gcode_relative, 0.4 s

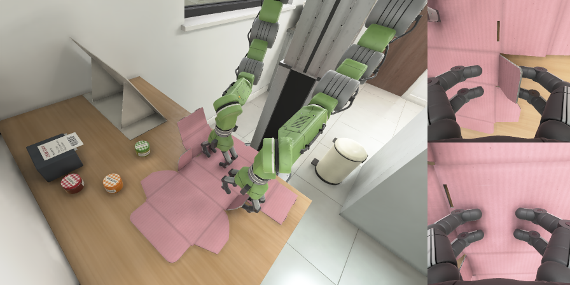R 534 -51 1, 1 1 -100, 1 100 1, 46, tips 19 -31 131, 18 31 130, -18 31 131, -18 -32 130. L 640 112 45, 0 -19 -98, 0 98 -19, 47, tips 18 32 131, 18 -31 131, -18 -31 131, -18 32 131. Base. Camera 981 202 619, -59 -37 -72, -63 77 11

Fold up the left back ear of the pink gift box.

T1 G91 G1 X0.0 Y0.0 Z0.0 A0.0 B0.0 C0.0 S57.8
T2 G91 G1 X0.0 Y-41.4 Z-7.8 A-1.3 B-0.1 C0.0 S45.8
T2 M100 (thumb) 0.0 -0.9 -1.0
T2 M100 (ring) 0.0 -0.9 -1.0
